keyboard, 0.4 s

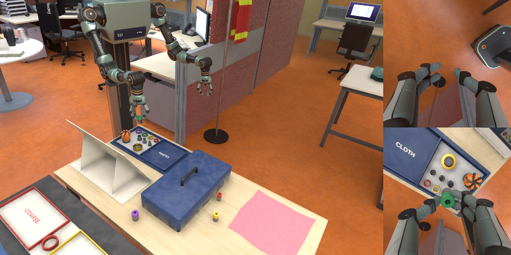R -262 789 1292, 1 100 0, -100 1 1, 18, tips 0 -19 145, 12 16 147, -12 16 147. L 133 848 1748, 6 100 4, -100 6 6, 23, tips 0 20 146, 12 -20 146, -12 -20 146. Base. Camera 966, 2 55 84, 100 -4 0

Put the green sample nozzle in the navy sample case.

R> x15 B -10 87 -4.9
